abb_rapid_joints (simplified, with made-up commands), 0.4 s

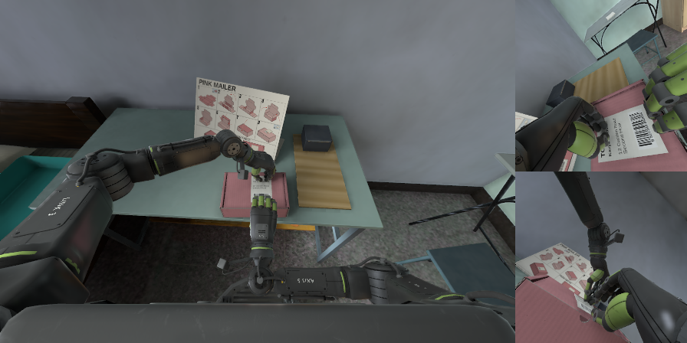R joints 20 18 -91 103 -77 -91 95, 379 -2 887, 86 -3 -51, 51 -1 86, 18, tips 15 30 124, 21 63 126, 5 63 125, -12 64 122, -27 65 110. L joints 68 23 -88 82 83 -45 -20, 492 -20 870, 0 0 -100, -26 97 0, 6, tips 16 -37 122, 21 -57 123, 4 -60 123, -12 -65 122, -28 -67 109. Torso joints 473. Base. Head 0 53. Camera 95 1 1434, 61 0 -79, 0 -100 0
T_ROB_R: MoveAbsJ [19.9,18.2,-90.5,102.9,-76.6,-91.1,94.8], v10, fine, tool0;
T_ROB_R: g_MoveTo 18.0;
T_ROB_R: Set_thumb [14.9,30.0,124.0];
T_ROB_R: Set_index [20.9,62.8,125.5];
T_ROB_R: Set_middle [4.5,63.3,125.2];
T_ROB_R: Set_ring [-12.3,63.7,121.9];
T_ROB_R: Set_little [-27.2,65.5,109.5];
T_ROB_L: MoveAbsJ [68.0,23.0,-88.1,82.0,82.7,-45.3,-20.3], v10, fine, tool0;
T_ROB_L: g_MoveTo 6.2;
T_ROB_L: Set_thumb [15.7,-37.4,121.9];
T_ROB_L: Set_index [20.7,-57.1,123.2];
T_ROB_L: Set_middle [4.1,-60.1,123.4];
T_ROB_L: Set_ring [-12.4,-64.7,122.0];
T_ROB_L: Set_little [-28.1,-66.8,109.3];
Set_torso [473.2];
Set_base [0.0,0.0,0.0];
Set_head [0.1,52.6];

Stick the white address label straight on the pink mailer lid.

T_ROB_R: MoveAbsJ [21.4,22.0,-88.1,112.0,-70.2,-88.3,88.6], v100, fine, tool0;
T_ROB_R: g_MoveTo 18.1;
T_ROB_R: Set_thumb [14.8,29.8,124.0];
T_ROB_R: Set_index [20.9,62.9,125.5];
T_ROB_R: Set_middle [4.6,62.9,124.9];
T_ROB_R: Set_ring [-12.3,63.9,121.9];
T_ROB_R: Set_little [-27.3,64.9,109.5];
T_ROB_L: MoveAbsJ [67.4,22.8,-88.5,81.2,82.5,-45.0,-20.8], v20, fine, tool0;
T_ROB_L: g_MoveTo 17.9;
T_ROB_L: Set_thumb [14.9,-30.6,123.8];
T_ROB_L: Set_index [20.9,-62.9,125.4];
T_ROB_L: Set_middle [3.8,-63.6,125.1];
T_ROB_L: Set_little [-28.0,-66.7,109.3];
